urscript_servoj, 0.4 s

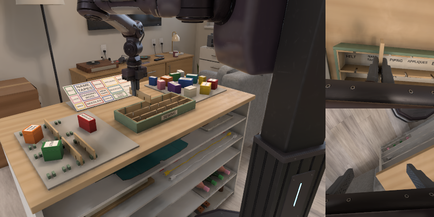R joints 91 80 -98 112 -83 -3 122, 393 -379 167, 0 0 -100, 0 100 0, 110. L joints 91 54 -111 92 -70 0 -27, 488 306 102, 0 0 -100, 42 -91 0, 5. Torso joints 768. Base. Camera -489 490 467, 87 -28 -41, -31 -95 0
servoj([1.5862, 1.3924, -1.7118, 1.9586, -1.4548, -0.0457, 2.1371]) # right
rq_move(0) # right
servoj([1.5903, 0.9390, -1.9364, 1.6088, -1.2212, -0.0039, -0.4710]) # left
rq_move(243) # left
set_torso([0.768])
set_base([0.000, 0.000, 0.0000])

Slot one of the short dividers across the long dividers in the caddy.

servoj([1.5973, 1.3933, -1.7150, 1.9611, -1.4616, -0.0410, 2.1392]) # right
servoj([1.5672, 0.6692, -1.8943, 1.5643, -1.2433, -0.0018, -0.2436]) # left
rq_move(255) # left
set_torso([0.766])
set_base([0.000, 0.000, -0.0002])
